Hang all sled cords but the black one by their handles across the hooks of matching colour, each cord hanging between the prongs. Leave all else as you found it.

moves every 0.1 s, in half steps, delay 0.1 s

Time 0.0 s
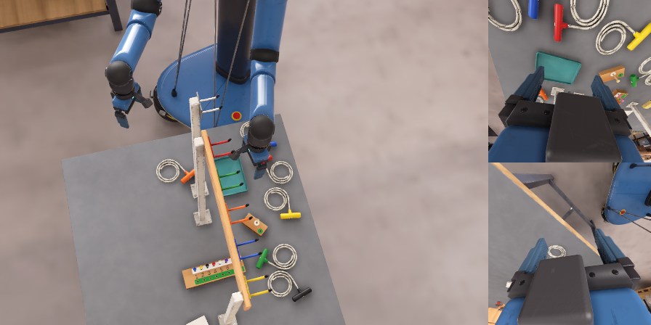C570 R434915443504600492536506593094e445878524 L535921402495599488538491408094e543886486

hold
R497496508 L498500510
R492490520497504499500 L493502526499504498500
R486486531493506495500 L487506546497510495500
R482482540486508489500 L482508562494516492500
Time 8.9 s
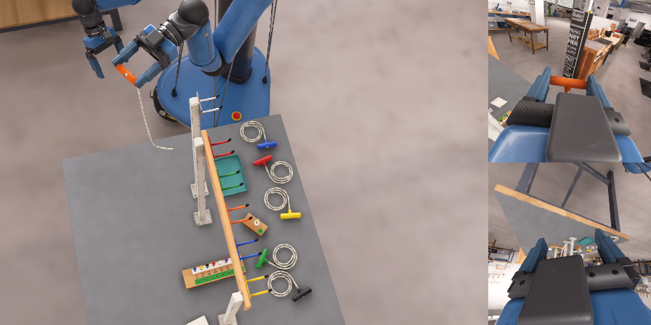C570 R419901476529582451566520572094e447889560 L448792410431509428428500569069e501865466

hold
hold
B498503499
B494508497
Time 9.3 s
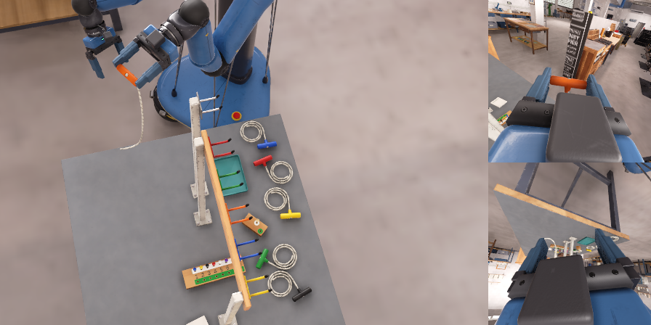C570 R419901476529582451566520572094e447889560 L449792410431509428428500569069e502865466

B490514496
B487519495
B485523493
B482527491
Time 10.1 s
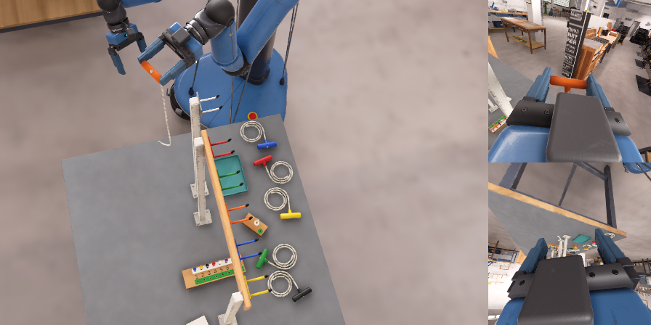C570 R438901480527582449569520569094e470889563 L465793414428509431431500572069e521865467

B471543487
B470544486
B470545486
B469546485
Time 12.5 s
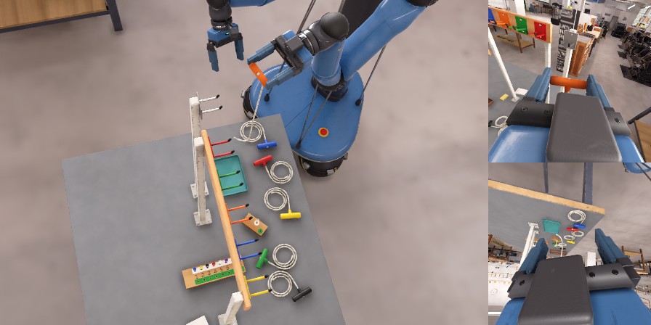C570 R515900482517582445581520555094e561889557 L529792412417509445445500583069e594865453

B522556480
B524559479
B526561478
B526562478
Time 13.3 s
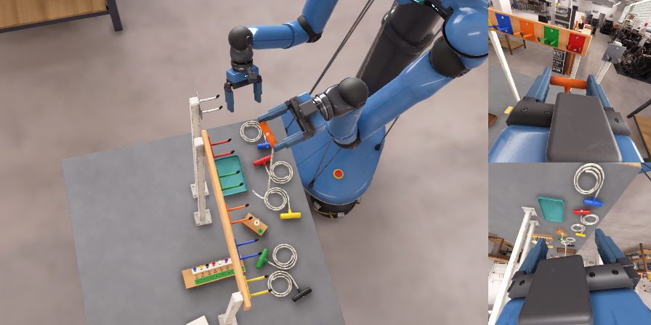C570 R528900443510582444587520545094e583889513 L534793371411509456456500590069e602865406

B517543484
B514536487
B511528491
B508519493
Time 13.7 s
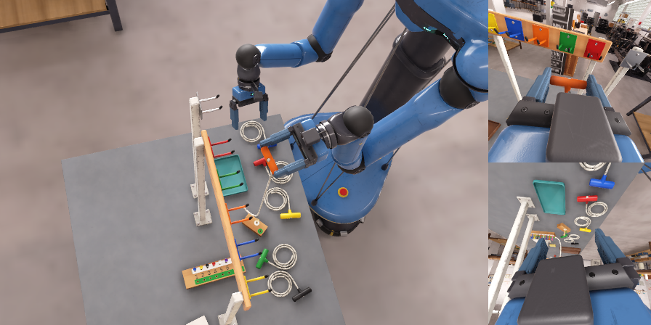C570 R532901428507582444589520541094e590889496 L534793356409509460460500592069e604865388

B504510496
hold
hold
hold
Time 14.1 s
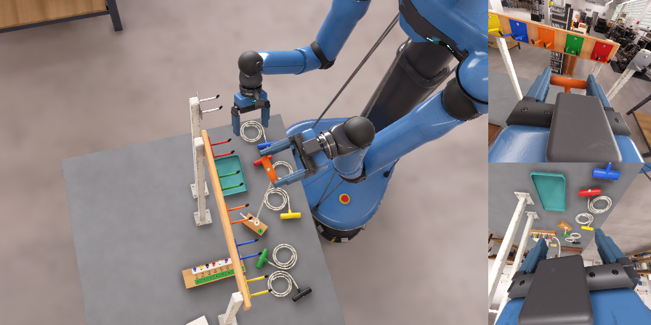C570 R533901424506582444590520540094e592889490 L534793352408509462461500592069e605865382

hold
hold
hold
hold
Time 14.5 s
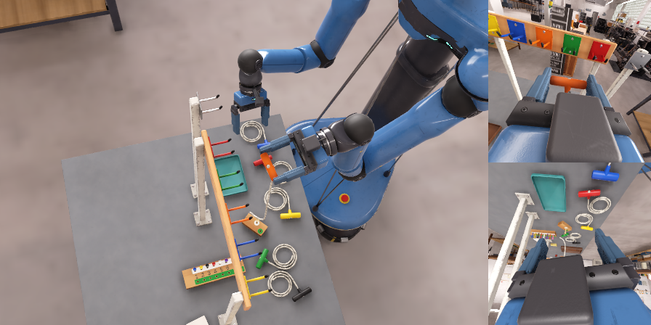C570 R533900425506582443590520539094e592889491 L534792353408509461461500592069e604865383

hold
hold
hold
hold
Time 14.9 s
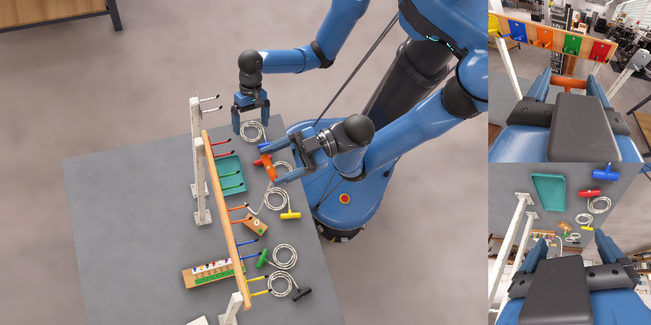C570 R533900425506582443590520540094e592889491 L534792353408509461461500592069e604865382

hold
R506514499501500497500 L501492488
R513530498500502496500 L502484477
R523548497500500491500 L505476464
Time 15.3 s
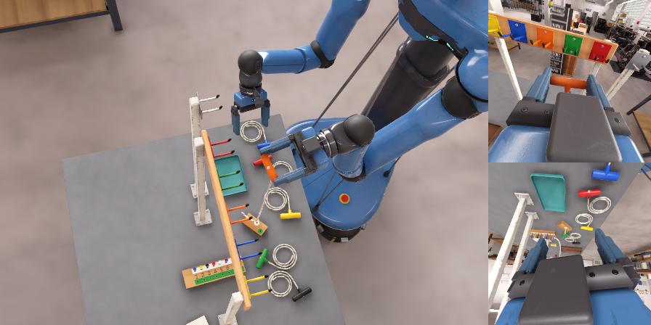C570 R533902425507582444590519540094e592889491 L534792352408509461461500592069e604864382

R530564497502498486500 L506470453501502502500
R534580492505496482500 L506464444499510503500
R537588489505494482500 L506460439497516504500
R531582485505496484500 L505464442496516506500
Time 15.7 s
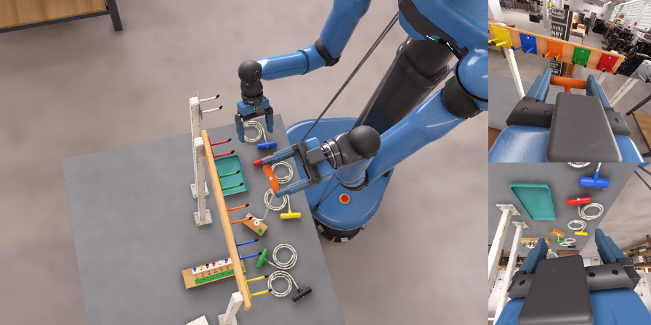C570 R539916424516582445591510541094e597890493 L534785342407508464464500593069e604859372

R522568487505498488500 L506470453496514506500
R514548488 L506476466500510504500
R510532493501500497500 L506482479
R505516497 L503490492501502502500
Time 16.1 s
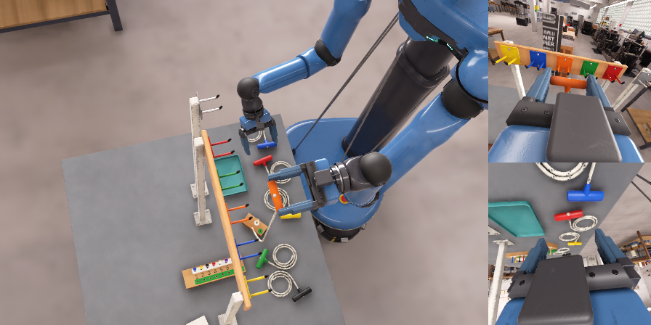C570 R544931421524582448590501543094e598890493 L535779331403504474474500597069e607854359

hold
hold
L500500500
hold
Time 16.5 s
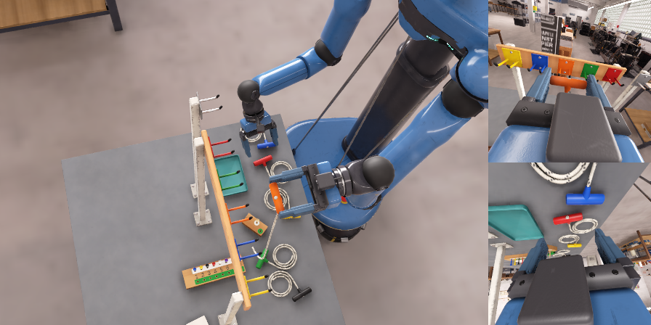C570 R545933420525582448590500543094e598890493 L536778330403503475475500597069e607853358

hold
hold
hold
hold
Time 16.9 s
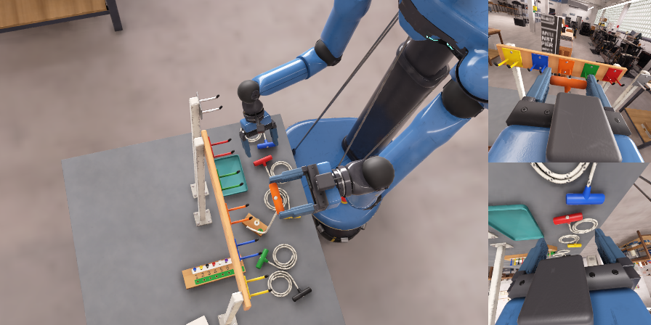C570 R545933420525582448590500543094e598890493 L536778330403503475475500597069e608853358

hold
hold
hold
hold
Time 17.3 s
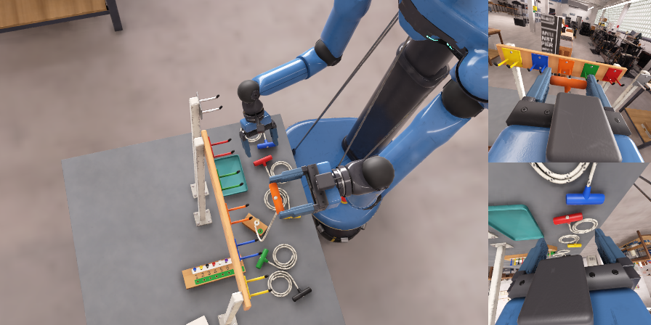C570 R545933420525582448590500543094e598890493 L536778330403503475475500597069e608853358

hold
L490498494497500499500
L478498486
L463498483495500498500
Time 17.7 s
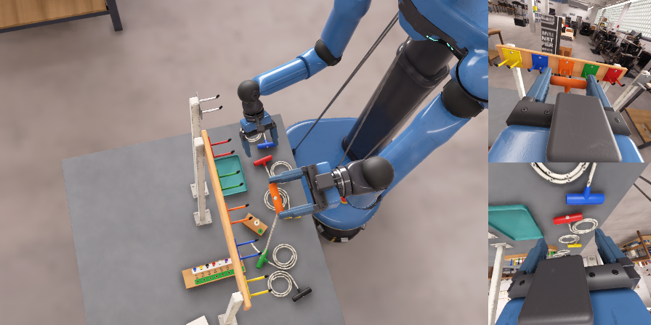C570 R545933420525582448590500543094e598890493 L535778330403504475475501597069e607853358

L452498479493500499500
L444500481496500500500
L438502483
L446504486
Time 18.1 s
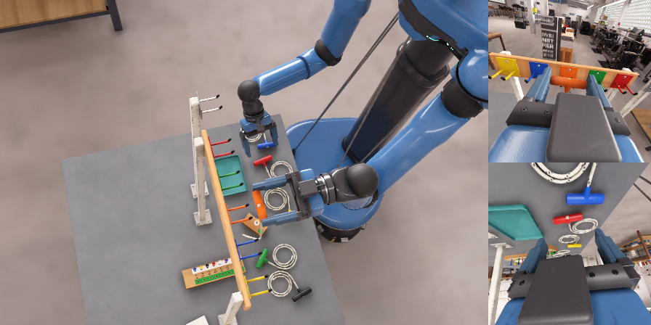C570 R545933420525582448590500543094e598890493 L525778325403504475475504597069e604850359

L457506490503500501500
L470512493
L479518493504498503500
L484522495
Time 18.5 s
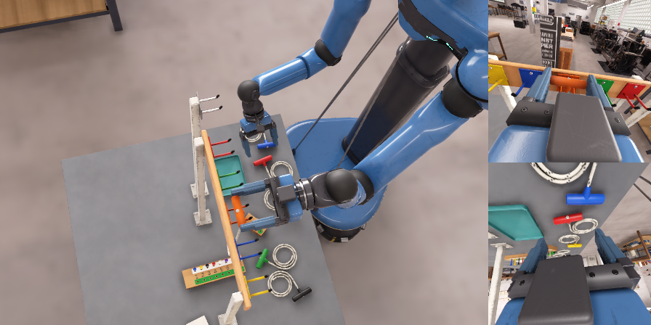C570 R545933420525582448590500543094e598890493 L515779323403504475476503597069e601848360

L488518499503500501510
L494512501502500499506
L498504501502500499500
hold
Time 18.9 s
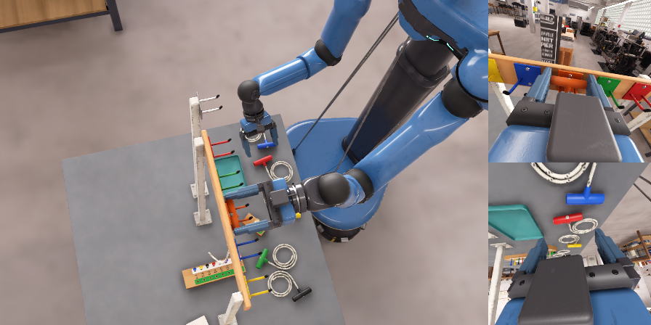C570 R545933420525582448590500543094e598890493 L512783322403503475475501597069e602850361

hold
hold
hold
hold
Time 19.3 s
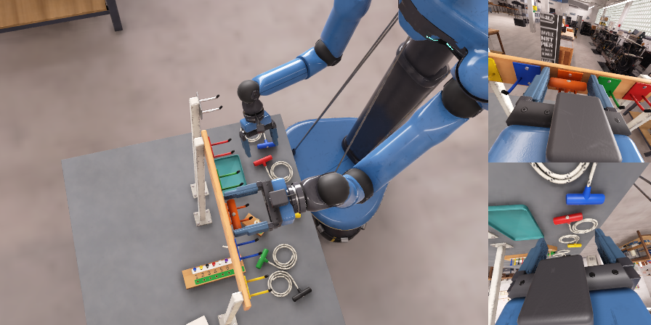C570 R545933420525582448590500543094e598890493 L512783322403504475475501597075e602850361

hold
hold
L502498499
hold
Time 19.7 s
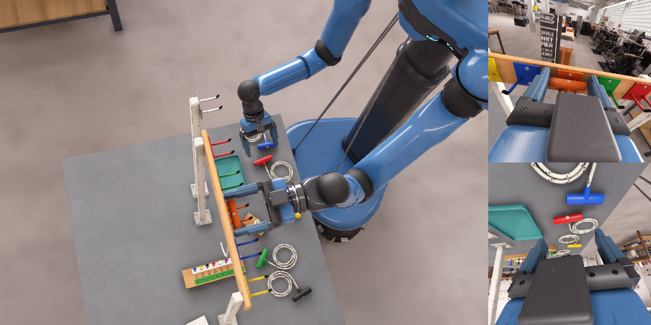C570 R545933420525582448590500543094e598890493 L512783322403504475475501597075e602850361

hold
hold
hold
hold
